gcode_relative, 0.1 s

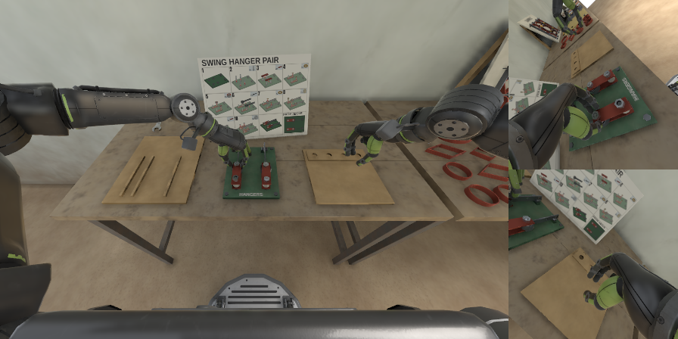R 435 -287 120, 0 -1 -100, 97 25 -1, 24, tips 15 27 124, 24 66 125, 6 66 125, -10 40 66, -21 39 59. L 472 59 53, 1 -3 -100, -12 99 -3, 23, tips 15 -28 124, 23 -66 126, 6 -66 125, -10 -40 66, -21 -39 59. Base. Head 0 50. Camera 99 -1 463, 64 0 -77, 0 -100 0

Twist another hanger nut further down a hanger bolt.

T1 G91 G1 X-0.1 Y-0.3 Z0.0 A0.0 B0.0 C0.0 S24.2
T2 G91 G1 X-0.3 Y-0.4 Z0.3 A-0.1 B0.2 C3.3 S22.9
